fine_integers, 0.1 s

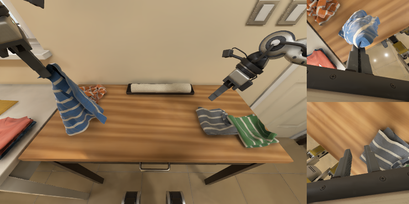R 436 -239 969, 2 44 -90, 70 -64 -30, 28. L 378 292 1110, 14 0 -99, -73 -68 -10, 2. Base. Head 0 46. Camera 121 0 1259, 70 0 -72, 0 -100 0
43559,-23896,96899,-25106,-10274,-2639,2750,37766,29170,110996,-28224,12301,-1908,245,0,0,0,-5,7986

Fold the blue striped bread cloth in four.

43770,-21890,98248,-23799,-11253,-3290,2750,38834,27879,113891,-27354,13829,-2262,166,-1,-2,0,-8,7986
